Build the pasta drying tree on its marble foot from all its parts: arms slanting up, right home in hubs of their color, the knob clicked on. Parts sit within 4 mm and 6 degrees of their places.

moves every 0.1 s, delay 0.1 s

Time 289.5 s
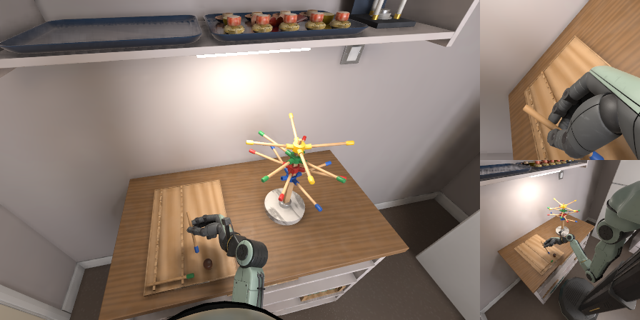C543 R460672345403523512522548585005t519541648i530566649m508565650r486552568e495670228 E489543

R528493512496513525500
R530493513496513525500
R531493513496512525500
R531493513496511526500t500510497
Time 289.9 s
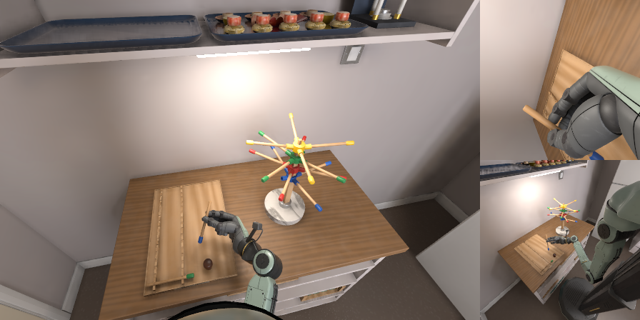C543 R475667353408482534516563576005t519541648i530566649m508565650r486552568e492670227 E489543

R532493513496511526500
R533493514497510526500
R533492514497509527500
R534492514497509527500
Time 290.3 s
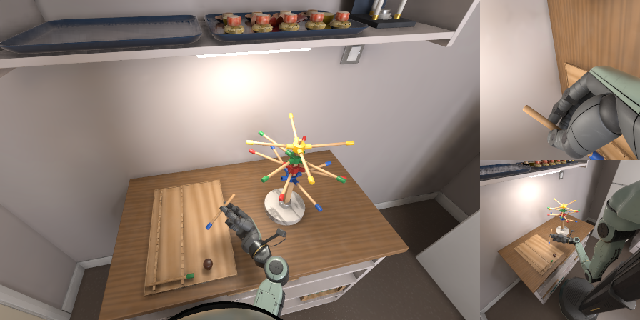C543 R491662359428450549500570572005t519541648i530566649m508565650r486552568e492671230 E489543

R535491513498508527500
R536492512499508528500
R536492512499507527500
R534493512499506525500
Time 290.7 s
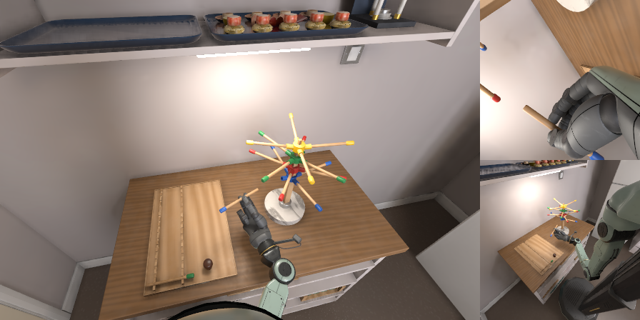C543 R508658365461428557479567571005t519541648i530566649m508565650r486552568e494671234 E489543

R530493512499505522500
R525493513500504519500
R519493515500503515500
R509492516500502509500
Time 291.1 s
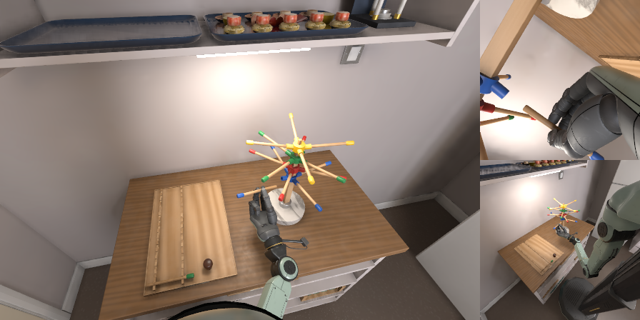C543 R522654371490420559463558573005t519541648i530566649m508565650r486552568e496671239 E489543

R501491516500501504500
R498495510
R499498503
hold
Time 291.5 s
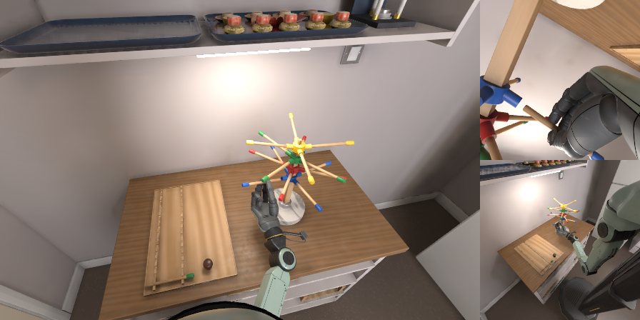C543 R524651377496419559460556573005t519541648i530566649m508565650r486552568e498671242 E489543

hold
R502501503500501499500
R505502506500502498500
R505502505
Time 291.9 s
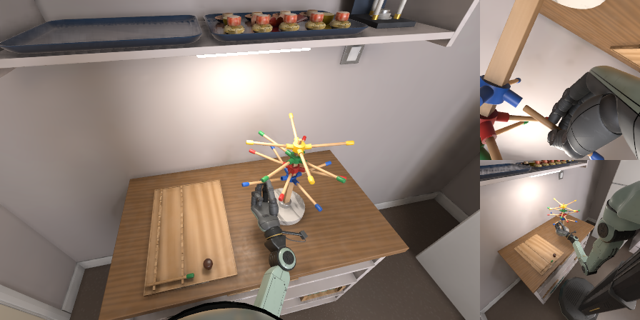C543 R524651378495419559462556573005t519541648i530566649m508565650r486552568e498671243 E489543

R505502502t500510497i500496499
R505501501
R504500501
R502500501
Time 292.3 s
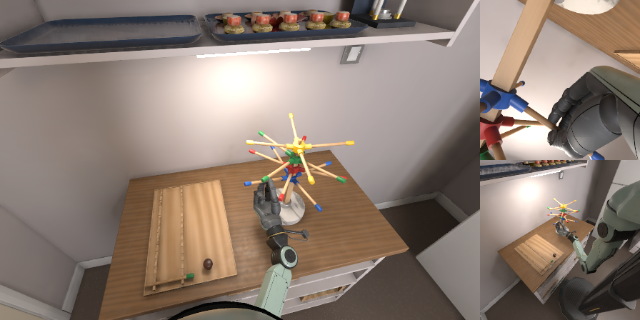C543 R526652379495420559463556574005t519541648i531566650m508565650r486552568e499671244 E489543

hold
hold
R504501501
R507501502
